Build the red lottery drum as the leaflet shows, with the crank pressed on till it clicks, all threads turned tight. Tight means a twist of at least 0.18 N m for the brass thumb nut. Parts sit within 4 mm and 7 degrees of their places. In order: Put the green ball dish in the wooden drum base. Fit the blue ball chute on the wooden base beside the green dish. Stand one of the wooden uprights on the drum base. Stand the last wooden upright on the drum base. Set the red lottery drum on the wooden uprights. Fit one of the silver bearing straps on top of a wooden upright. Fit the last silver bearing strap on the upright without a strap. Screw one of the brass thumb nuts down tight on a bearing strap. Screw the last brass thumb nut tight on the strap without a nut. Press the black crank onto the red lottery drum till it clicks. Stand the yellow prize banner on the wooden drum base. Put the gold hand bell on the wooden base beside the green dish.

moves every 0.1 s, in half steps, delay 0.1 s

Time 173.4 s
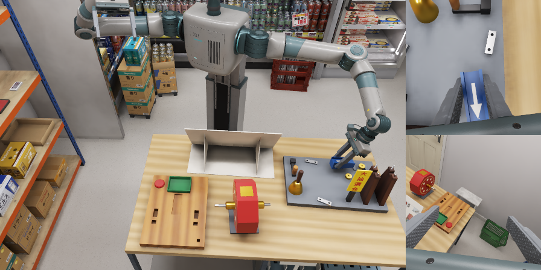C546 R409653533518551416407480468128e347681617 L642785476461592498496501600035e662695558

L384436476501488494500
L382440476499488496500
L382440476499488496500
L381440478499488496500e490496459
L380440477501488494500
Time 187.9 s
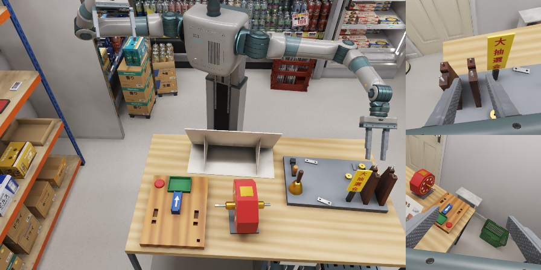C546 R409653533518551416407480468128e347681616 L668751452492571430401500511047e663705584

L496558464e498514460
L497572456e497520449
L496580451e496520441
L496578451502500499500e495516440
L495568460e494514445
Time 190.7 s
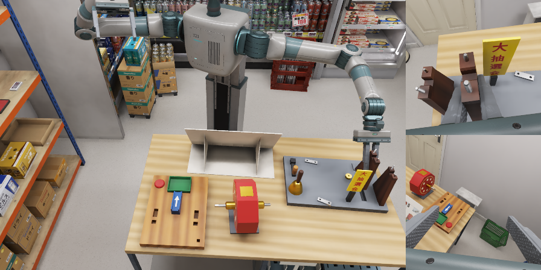C546 R409653533518551416407480468128e347681617 L659758446500578438400499499018e664701574

L409428569520478502500e502474499
L393438546516484500500e501476476
L380446524511492501500e498476450
L370456503e494482430
L366464488504504502500e490482415
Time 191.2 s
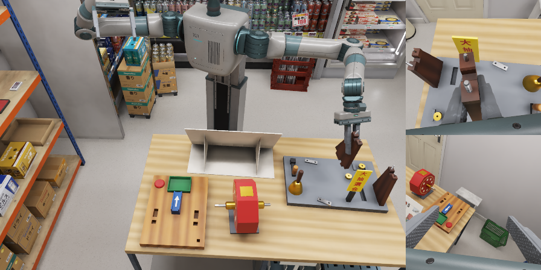C546 R409653533518551416407480468128e347681616 L641745457508585448401500486018e664696572

L365468481501506502500e485486406
L366468478501508502500e480484397
L366468476501508502500e475486394
L366468476500508500500e470484388
R498498504 L366468476500506500500e462484384
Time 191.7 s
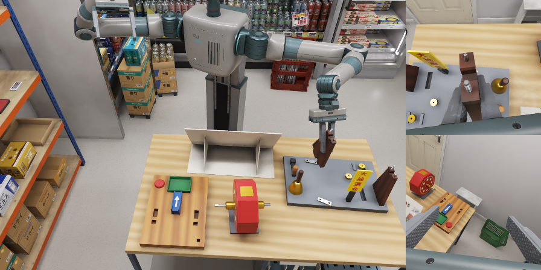C546 R409653533518551416407480468128e347681616 L610737452505586450401500490018e660692548

L367468477500506500500
L367466477500506500500
L367466477500508500500
L366468478500508500500
L367468477501508502500
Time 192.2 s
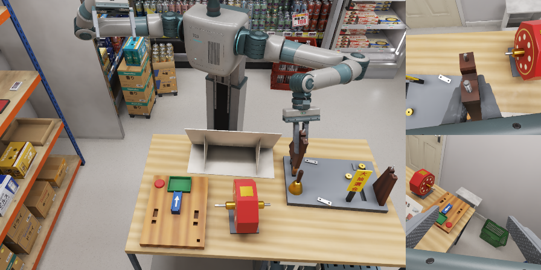C546 R409653533518551416407480468128e347681616 L581731447503586449400501495018e648688523

L367468477500508503500
L367470477498508501500e408472394
L366474476
L366476476497506500500
L365484474498506501500
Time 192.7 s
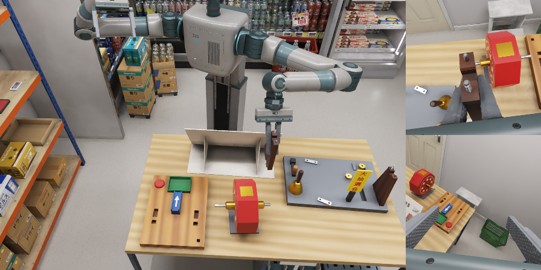C546 R409653533518551416407480468128e347681616 L555726441500586449400500499018e633684504

L365490474498506501500
L365498474497506500500
L368504474496506501500
L368512474493504501500
L369518473493504501500e383496446
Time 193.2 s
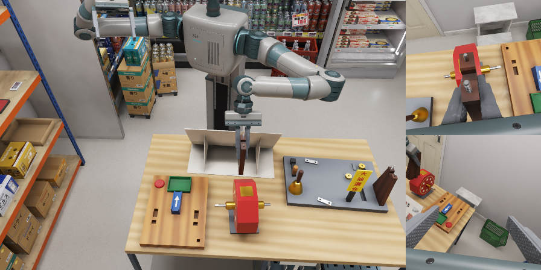C546 R409653533518551416407480468128e347681616 L526725435499586449400500503018e609681486

L371526472493504501500
L372530470493504501500
L375540471491502502500
L377546469491502502500
L382554470491502502500
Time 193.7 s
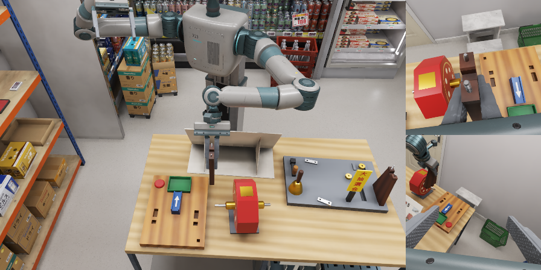C546 R409653533518551416407480468128e347681617 L498731428497583445400500506018e584682476

L385558470490502500500
L388562471488502502500
L388564471488500502500
L389566469488500502500e383540500
L389566469488500502500e379540507
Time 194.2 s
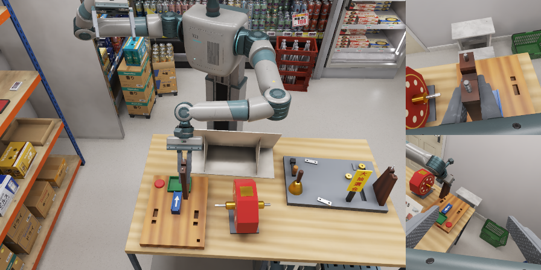C546 R408653533518551416407480468128e347681617 L469746421497579439400500506018e554691472

L389564469488500502500e379542514
L391564471488502502500e379542519
L396564471488502502500e384544526
L409560474488502502500e389544529
L437552480e418542526
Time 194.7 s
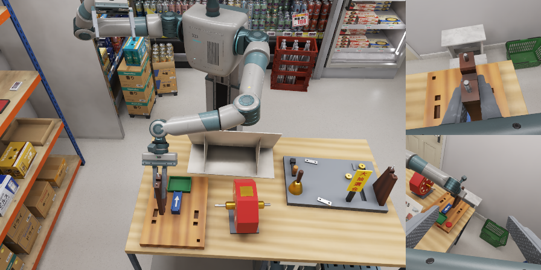C546 R408653533518551416407480468128e347681617 L447759415496574433400501506018e533698475

L465544490
L491528495
L502512499
hold
hold
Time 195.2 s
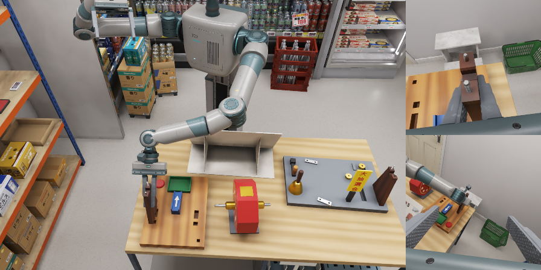C546 R408653533518551416407480468128e347681617 L438768412496572431400500507018e523704479

hold
hold
hold
L506496501
L507496499
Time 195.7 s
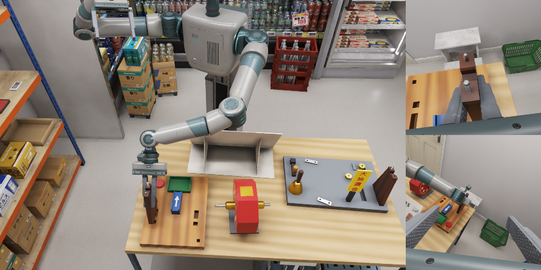C546 R408653533518551416407480468128e347681617 L438768412496572431400500507018e523704479

hold
hold
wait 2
L504498505500498500500
L505502506
L504506505
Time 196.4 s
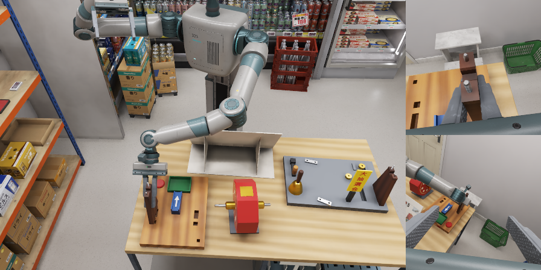C546 R408653533518551416407480468128e347681617 L439768412496572431400500506018e523704478

L504510502
L503510500
L504510502
L503510503
L503512503
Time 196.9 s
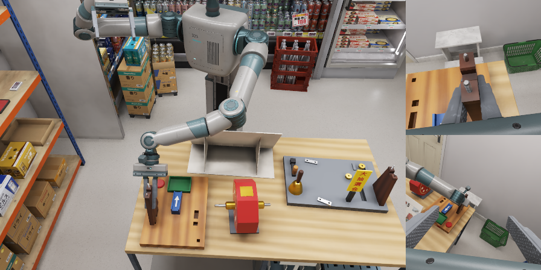C546 R408653533518551416407480468128e347681617 L439771412496572431400500506018e523706479

L501512502
L503512500
L504512502
L504512502
L504510502
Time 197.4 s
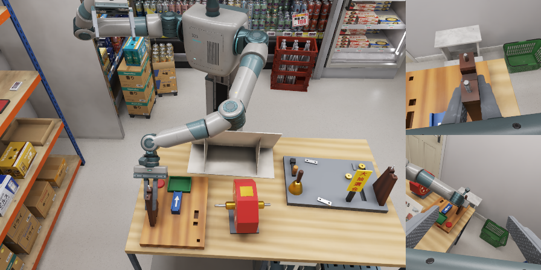C546 R408653533518551416407480468128e347681617 L439774412496572431400500506018e523708479

L504510502
L504508502
L504506502
hold
hold
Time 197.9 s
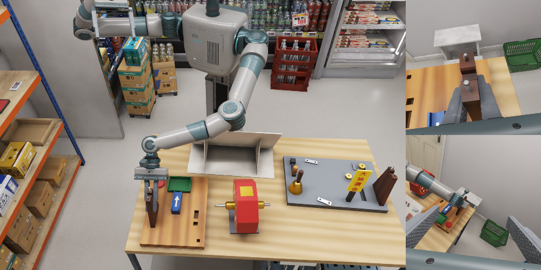C546 R408653533518551416407480468128e347681617 L439776412496572431400500506018e522709480

hold
hold
L503500500500500500514
hold
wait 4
L504478515
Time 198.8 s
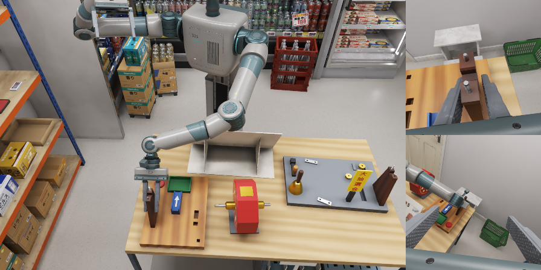C546 R408653533518551416407480468128e347681617 L439777412496572431400500506032e522709480

L504456527
L506424542
L506404555
L506388565
L511384566
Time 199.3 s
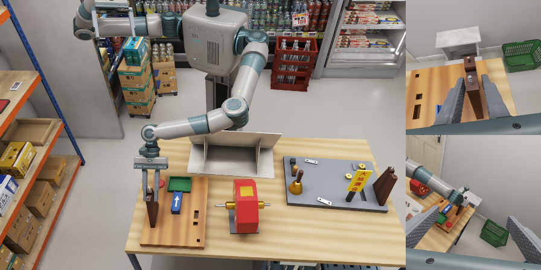C546 R408653533518551416407480468128e347681617 L439764419496572431400500506032e525704478

L521392563e522438489
L540408552
L575432537
L604456526
L629474515500500500500
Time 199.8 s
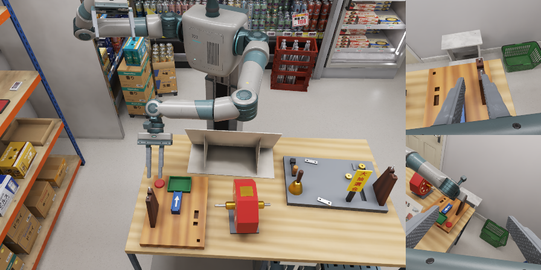C546 R408653533518551416407480468128e347681616 L447744431496572430400500506032e533692475

L639480512
L641484511e631492493
L642484512499500498500e628488501
L641486514e636488508
L641486514e636494515
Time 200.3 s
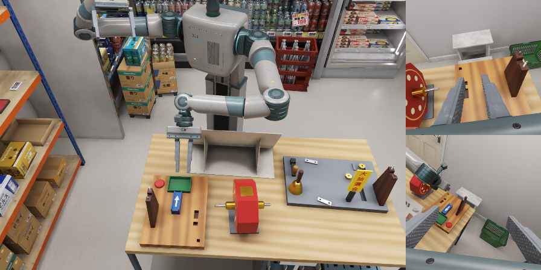C546 R409653533518551416407480468128e347681617 L476740433495571430400500507032e561689472

L641484514e636496523
L641484514500500500500e640494532
L642486515e635492542
Re500502497 L640484517500500500516
L637484519
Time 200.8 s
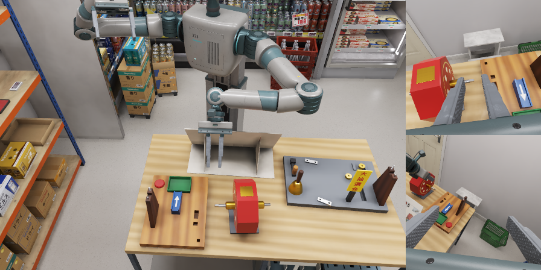C546 R409653533518551416407480468128e347681616 L509737436494571429400500508044e597687480

L636484520
L637486522
L637486522
L636484523499502498500
L635486526
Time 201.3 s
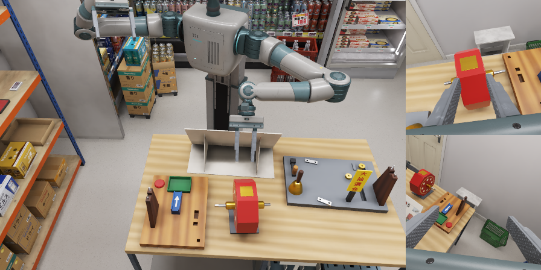C546 R409653533518551416407480468128e347681617 L538734441494570429400500508048e626687498

L637486528
L635484529
L635484529500500500500
L635486529
L635486529500502500500e575516645
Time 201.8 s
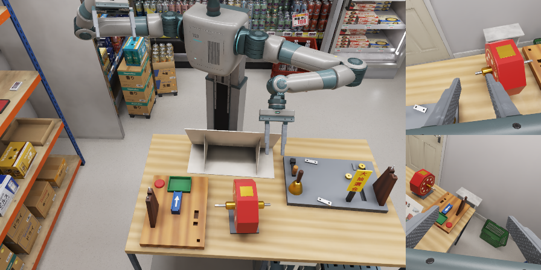C546 R409653533518551416407480468128e347681617 L567731446494570429400500509048e650689526

L635488526e565522646
L635492526e552524641
L636494523
L637500522
L636504520
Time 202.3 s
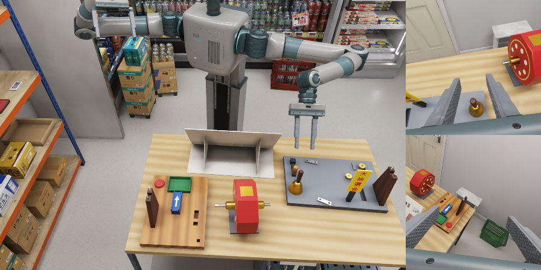C546 R409653533518551416407480468128e347681617 L594730451493570429400500510048e660693552

L636506518500500500500e516512611
L634508514e508510592
L623510511e504510574
L610512508e501504558
L596514507e501504548
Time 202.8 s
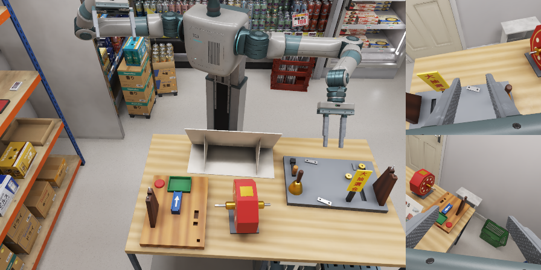C546 R409653533518551416407480468128e347681616 L622732453492571430401499510048e664696575

L592516508e499502537
L589516504e499504527
L588518503502500499500e499504521
L587520501e499508514
L587522501
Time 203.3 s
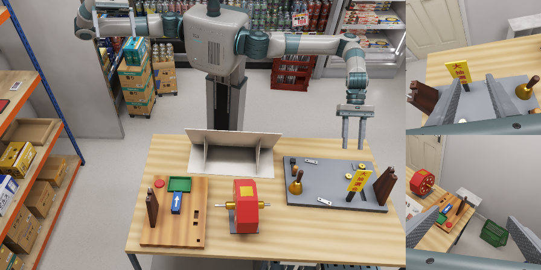C546 R409653533518551416407480468128e347681616 L644736454492571430401500511048e664697584

L587524501
L587524499
L585526500
L586526497e499518493
L584528495e498524488
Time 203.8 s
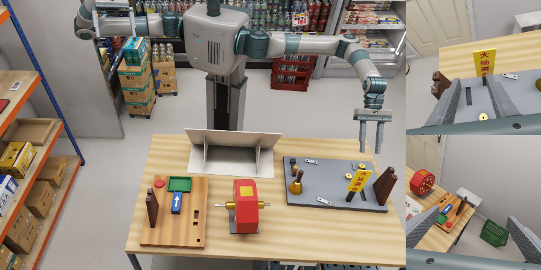C546 R409653533518551416407480468128e347681616 L663742453492571430401500511048e664699585

L583530494
L580532494
L579532495
L570528497
L556520498
